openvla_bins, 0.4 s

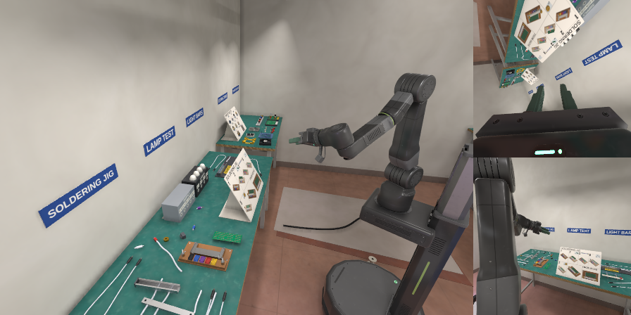R 264 -72 1039, -52 5 85, -85 -11 -52, 32. Base. Camera 1666, -1 -90 -43

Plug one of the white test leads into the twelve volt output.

137 157 129 53 144 180 74 128 128 128
